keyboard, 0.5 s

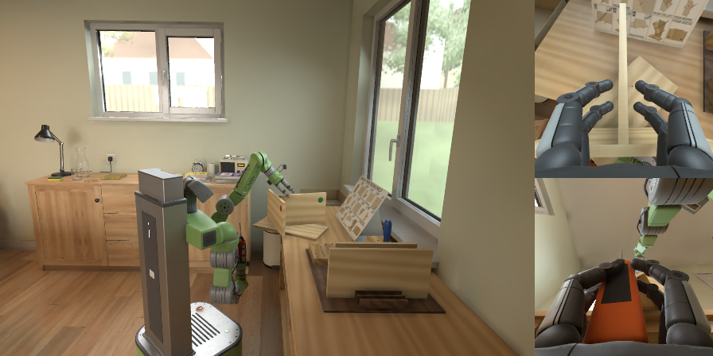R -147 764 1710, 0 -100 3, 2 -3 -100, 6, tips 20 -6 140, 18 17 143, -18 22 144, -18 -29 145. L 122 422 1650, 65 74 16, 24 0 -97, 30, tips 18 23 146, 18 -23 147, -18 -23 147, -18 23 147. Base. Camera 1362, 0 20 98, 100 -1 0

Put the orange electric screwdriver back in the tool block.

R> a3 f3 s1 x6 L> a3 r10 s1
